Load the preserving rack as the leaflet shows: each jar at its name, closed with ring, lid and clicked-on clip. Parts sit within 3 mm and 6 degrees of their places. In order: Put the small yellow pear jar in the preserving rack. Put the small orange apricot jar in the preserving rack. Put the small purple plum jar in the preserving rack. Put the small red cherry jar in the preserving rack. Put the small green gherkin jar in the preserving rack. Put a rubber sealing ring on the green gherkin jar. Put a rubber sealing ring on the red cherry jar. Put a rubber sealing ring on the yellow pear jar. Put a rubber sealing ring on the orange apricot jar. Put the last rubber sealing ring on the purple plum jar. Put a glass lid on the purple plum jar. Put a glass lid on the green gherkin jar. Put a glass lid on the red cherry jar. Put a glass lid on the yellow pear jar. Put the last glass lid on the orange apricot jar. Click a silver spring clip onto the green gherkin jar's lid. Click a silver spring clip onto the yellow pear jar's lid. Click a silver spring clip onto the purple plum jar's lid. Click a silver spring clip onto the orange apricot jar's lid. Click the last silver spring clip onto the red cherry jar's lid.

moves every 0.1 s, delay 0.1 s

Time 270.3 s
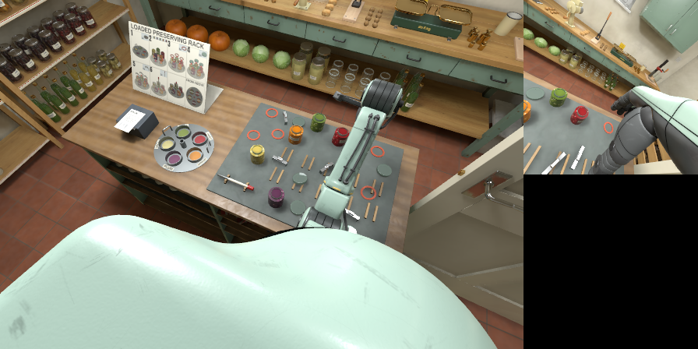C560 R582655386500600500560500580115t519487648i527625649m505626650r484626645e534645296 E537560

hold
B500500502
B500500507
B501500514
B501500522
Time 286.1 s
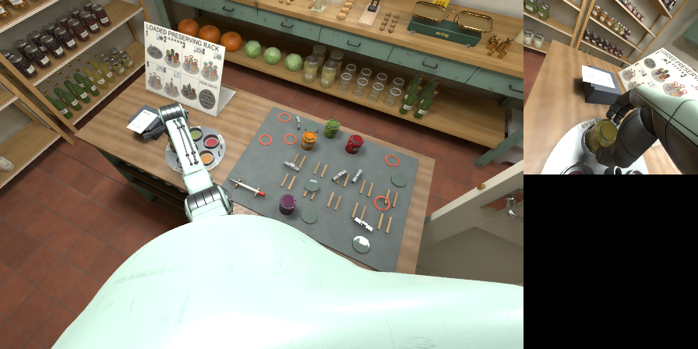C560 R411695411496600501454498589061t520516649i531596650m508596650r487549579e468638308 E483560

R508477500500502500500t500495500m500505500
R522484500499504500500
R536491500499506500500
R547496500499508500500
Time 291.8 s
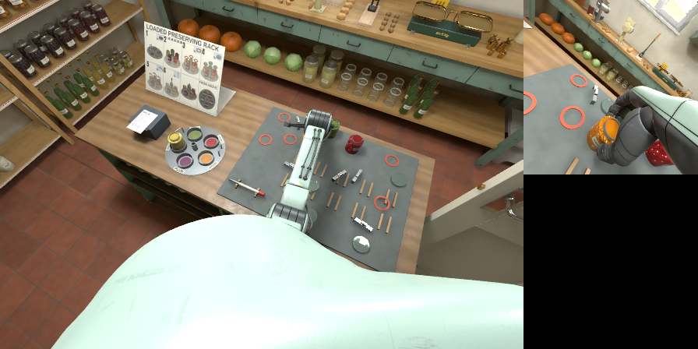C560 R550699411500600500535500594051t520521649i531591650m508591650r487549574e515647300 E483560

R499498500
R495493499r500501497
R489487498500498500500
R476488496500495500500
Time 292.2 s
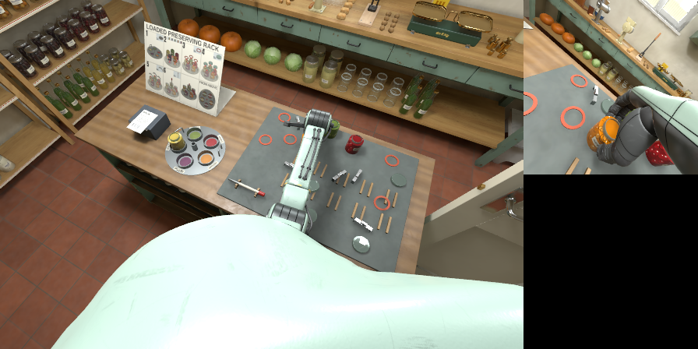C560 R549698411500600500535500594051t520521649i531591650m508591650r486550570e514647300 E483560

R463491494500492500500m500493499r500501498
R454495493500491500500
R450496493500491500500
R449496493500490500500
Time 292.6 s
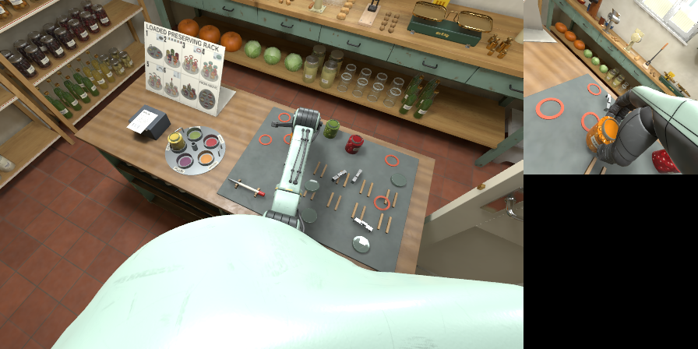C560 R534695409500600500525500597051t520521649i531591650m508590650r486551568e509650296 E483560

R450494493500490501500
R451493492500491501500
R451492492500491501500
R449492492499490501500
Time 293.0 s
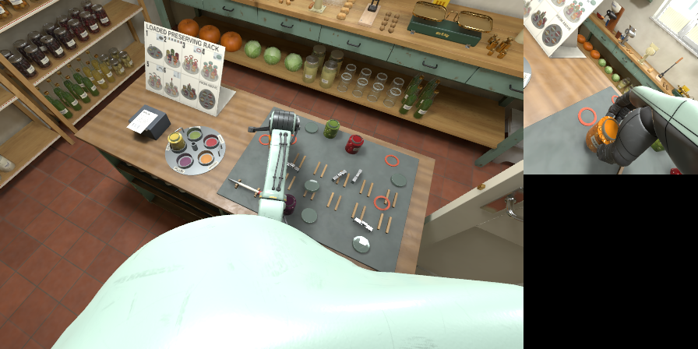C560 R512692406500600501511499599051t520521649i531591650m508590650r486551567e502653291 E483560

R449492493499490500500
R450491493500490500500
R450491493500490501500
R450493492499490501500
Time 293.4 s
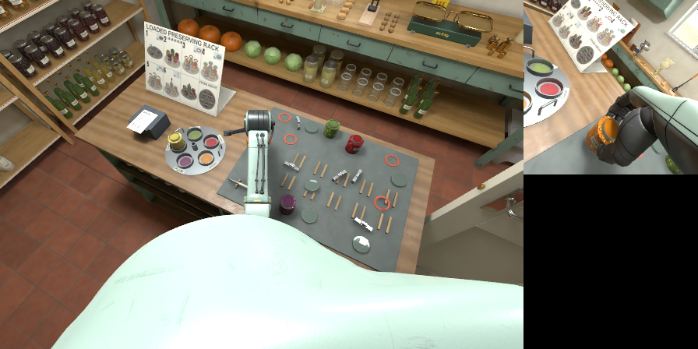C560 R490689402501600500496500600051t520521649i531591650m508590650r486551567e496654289 E483560

R450494492499490501500
R449495493500491501500
R450496493500491501500
R453498492500491501500
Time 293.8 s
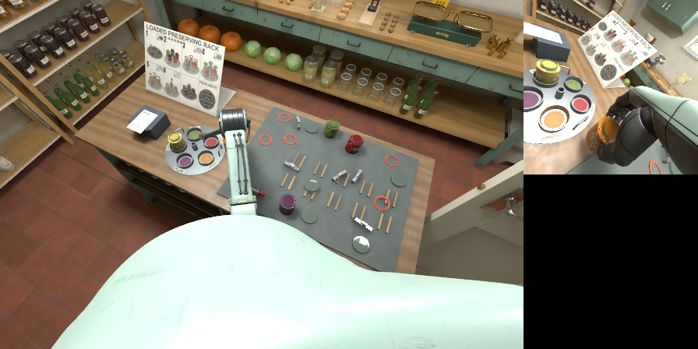C560 R467687399500600500481500598051t520521649i531591650m508590650r486551567e490654289 E483560

R456500493500491501500
R461504494500492501500
R468508495500494501500
R479513497500495501500
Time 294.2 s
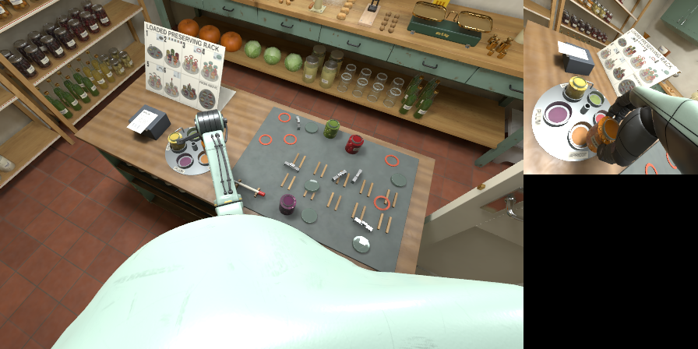C560 R448687396500600500469500595051t520521649i531591650m508590650r486551567e485653289 E483560

R489514498
R497508499500498500500
hold
hold
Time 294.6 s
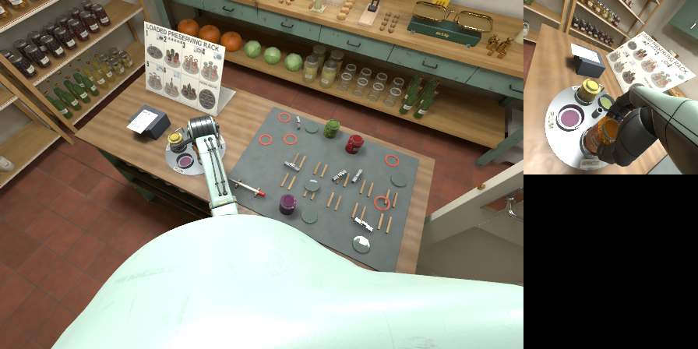C560 R442693395500600499464501593051t520521649i531591650m508590650r486551567e483653289 E483560

hold
R501505500501501502500
R502511501501501503500
R502514500
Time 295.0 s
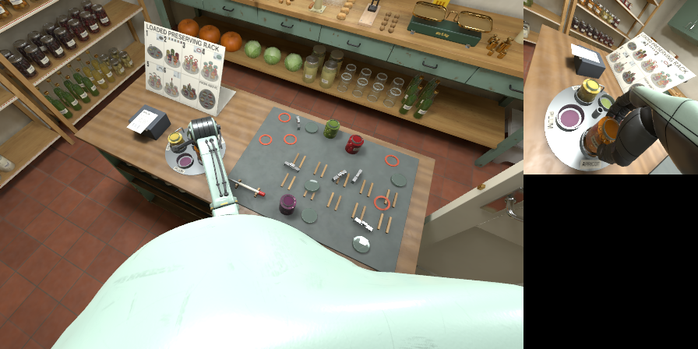C560 R442694395498600500464499593051t520521649i531591650m508590650r486551567e484654288 E483560

R500512501
R500510500
R500508500t500512498i500494499m500495499
Rt500504500i500498500m500498500
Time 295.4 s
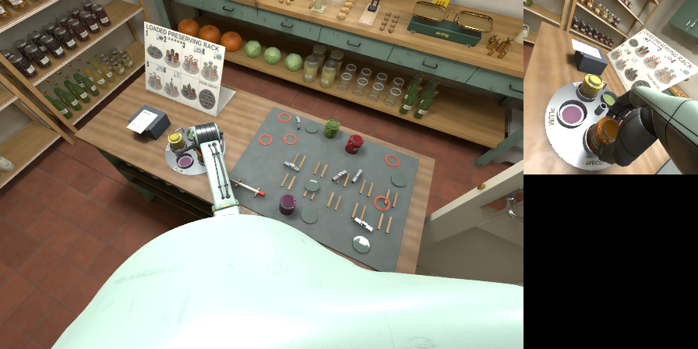C560 R442700395497600500464499593051t520521649i531591650m508590650r486551567e484654287 E483560

Rt500499500i500501500m500501500
hold
Ri500501500m500501500
Rt500499500i500501500m500501500
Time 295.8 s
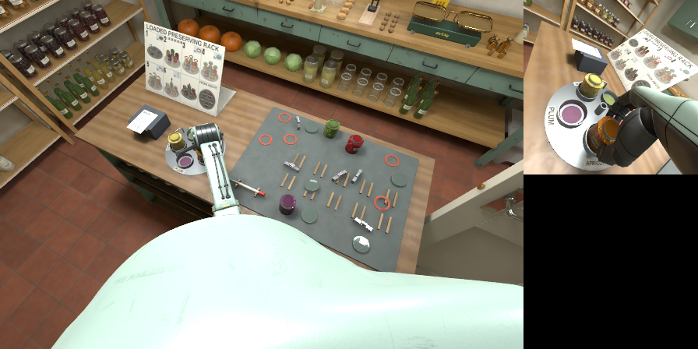C560 R442700396497600500464499593054t519519649i531592650m508591650r486551567e484654287 E483560

Rt500497500i500503500m500504500
Rt500496500i500504500m500504500
Rt500497500r500500501
Rt500499500m500502500r500498506
Rr500499506
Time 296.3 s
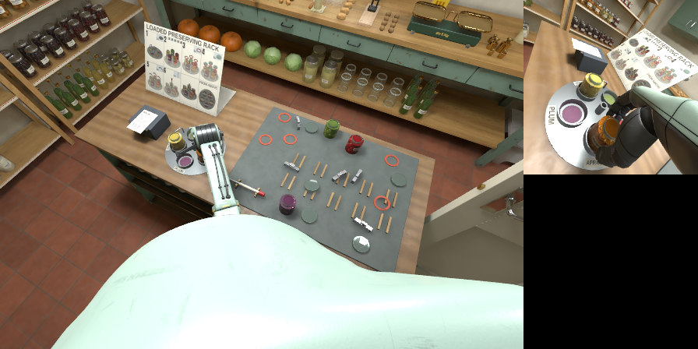C560 R442700396497600500464499593061t519515649i531596650m508595650r486551568e484654287 E483560

Rt500501500r500499506
Rr500499506
Rr500499506
Rr500499504
